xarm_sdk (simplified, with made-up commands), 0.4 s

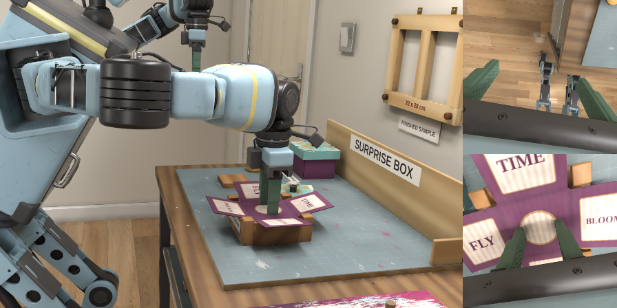R 499 -324 66, 1 0 -100, 15 -99 0, 42. L 366 230 258, 0 0 -100, 0 -100 0, 110. Base. Camera 329 -1199 412, 10 96 -27, 99 -9 4
right.set_servo_cartesian([499.4, -324.2, 66.3, -179.8, -0.5, 8.3])
right.set_gripper_position(324)
left.set_servo_cartesian([365.9, 229.7, 258.2, 180.0, 0.0, 0.0])
left.set_gripper_position(850)
base.move(0.0, 0.0, 0.0)

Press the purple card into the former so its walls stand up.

right.set_servo_cartesian([499.7, -324.9, 36.8, -179.8, -0.5, 8.3])
left.set_servo_cartesian([365.9, 229.6, 258.1, 180.0, 0.0, 0.0])
base.move(-0.3, 0.2, 0.0)
